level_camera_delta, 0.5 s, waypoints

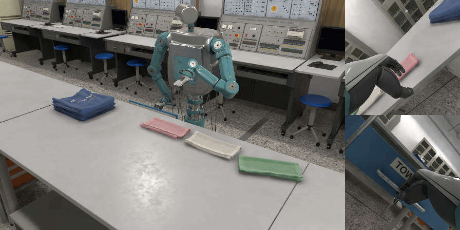R -146 1021 2187, -37 79 -49, -48 -62 -62, 0, tips 15 44 123, 21 51 126, 3 44 123. L 26 676 1711, -10 98 -14, 62 17 77, 50, tips 15 -14 124, 21 -79 125, 4 -79 126. Base. Camera 1598, 0 42 91, 100 0 0

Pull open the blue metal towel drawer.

R501499505500500500500t501503499i500497499m501500500 L500500500500500500501t500500500i500500500m500500500 B500500500
